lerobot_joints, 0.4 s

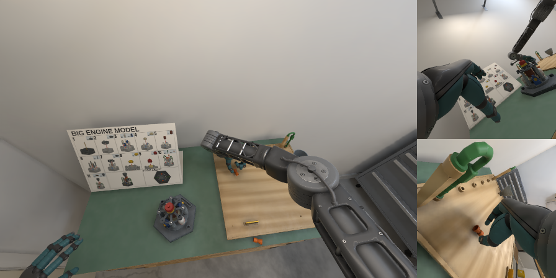R joints 79 9 -108 52 72 -105 113, 571 -187 44, -41 -11 -91, 25 -97 0, 18, tips 15 23 124, 15 70 126, 6 43 75, -10 40 66. L joints 92 131 -137 126 12 40 38, 299 376 150, 64 -42 -64, -55 34 -76, 96, tips 15 12 123, 21 -106 124, 4 -106 125, -13 -107 122. Torso joints 503. Base. Camera 235 -9 721, 62 -8 -78, -12 -99 0
{"right_j1.pos": 78.5, "right_j2.pos": 9.3, "right_j3.pos": -108.4, "right_j4.pos": 52.1, "right_j5.pos": 71.6, "right_j6.pos": -105.2, "right_j7.pos": 112.8, "right_grip.pos": 19, "right_thumb_x.pos": 15.2, "right_thumb_y.pos": 23.4, "right_thumb_z.pos": 124.4, "right_index_x.pos": 15.2, "right_index_y.pos": 70.4, "right_index_z.pos": 125.5, "right_middle_x.pos": 6.1, "right_middle_y.pos": 43.4, "right_middle_z.pos": 74.7, "right_ring_x.pos": -9.9, "right_ring_y.pos": 39.9, "right_ring_z.pos": 66.4, "left_j1.pos": 92.4, "left_j2.pos": 131.4, "left_j3.pos": -137.0, "left_j4.pos": 125.9, "left_j5.pos": 11.9, "left_j6.pos": 40.3, "left_j7.pos": 37.6, "left_grip.pos": 100, "left_thumb_x.pos": 15.1, "left_thumb_y.pos": 12.0, "left_thumb_z.pos": 123.1, "left_index_x.pos": 21.1, "left_index_y.pos": -105.7, "left_index_z.pos": 124.2, "left_middle_x.pos": 4.0, "left_middle_y.pos": -106.2, "left_middle_z.pos": 125.3, "left_ring_x.pos": -12.5, "left_ring_y.pos": -106.9, "left_ring_z.pos": 121.5, "t1.pos": 503.0, "forward.pos": 0.0, "left.pos": 0.0, "turn_left.pos": 0.0}

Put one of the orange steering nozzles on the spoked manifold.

{"right_j1.pos": 76.3, "right_j2.pos": 8.1, "right_j3.pos": -108.7, "right_j4.pos": 49.5, "right_j5.pos": 70.2, "right_j6.pos": -103.1, "right_j7.pos": 113.0, "right_grip.pos": 7, "right_thumb_x.pos": 15.3, "right_thumb_y.pos": 31.2, "right_thumb_z.pos": 124.3, "right_index_x.pos": 15.4, "right_index_y.pos": 61.9, "right_index_z.pos": 125.6, "right_middle_x.pos": 6.1, "right_middle_y.pos": 43.4, "right_middle_z.pos": 74.8, "right_ring_x.pos": -9.9, "right_ring_y.pos": 39.9, "right_ring_z.pos": 66.5, "left_j1.pos": 92.4, "left_j2.pos": 131.4, "left_j3.pos": -137.1, "left_j4.pos": 125.9, "left_j5.pos": 11.9, "left_j6.pos": 40.3, "left_j7.pos": 37.6, "left_grip.pos": 100, "left_thumb_x.pos": 15.1, "left_thumb_y.pos": 12.0, "left_thumb_z.pos": 123.1, "left_index_x.pos": 21.1, "left_index_y.pos": -105.6, "left_index_z.pos": 124.2, "left_middle_x.pos": 4.0, "left_middle_y.pos": -106.2, "left_middle_z.pos": 125.3, "left_ring_x.pos": -12.5, "left_ring_y.pos": -106.9, "left_ring_z.pos": 121.5, "t1.pos": 503.0, "forward.pos": -0.1, "left.pos": 0.0, "turn_left.pos": 0.0}
